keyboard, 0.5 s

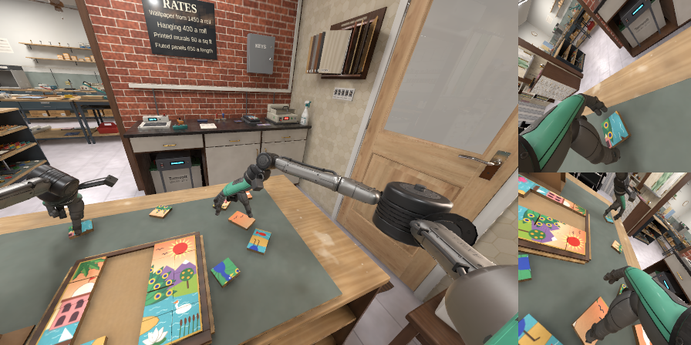R -67 401 458, 0 100 -3, -99 0 13, 96, tips 15 -10 124, 23 102 125, 6 103 126, -10 40 66, -21 39 60. L -554 423 408, -13 98 -13, 69 -1 -72, 72, tips 15 -3 124, 23 -90 126, 6 -91 125, -10 -40 66, -22 -39 59. Base. Camera 467, 2 47 88, 100 -5 0

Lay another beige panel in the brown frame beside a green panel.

R> d21 f19 w14 k4 e21 j2
